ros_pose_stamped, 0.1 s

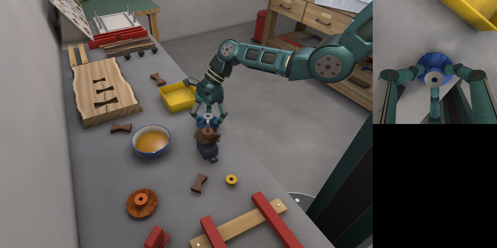R 393 -308 871, 1 0 -100, -98 -17 -1, 44, tips 0 -32 152, 26 15 152, -25 14 151. Base. Camera 609 277 1430, -16 -71 -68, -96 26 -4
pose: {position: {x: 0.3931, y: -0.3084, z: 0.8708}, orientation: {x: -0.766, y: 0.643, z: -0.002, w: 0.002}}
gripper: {position: 0.0437}
thumb: {thumb_x: 0.0000, thumb_y: -0.0315, thumb_z: 0.1518}
index: {index_x: 0.0262, index_y: 0.0151, index_z: 0.1522}
middle: {middle_x: -0.0248, middle_y: 0.0143, middle_z: 0.1513}
base: {forward: 0.0000, left: 0.0000, turn_left: 0.000}

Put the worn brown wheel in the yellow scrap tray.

gripper: {position: 0.0484}
thumb: {thumb_x: 0.0000, thumb_y: -0.0324, thumb_z: 0.1519}
index: {index_x: 0.0277, index_y: 0.0158, index_z: 0.1522}
middle: {middle_x: -0.0272, middle_y: 0.0159, middle_z: 0.1517}
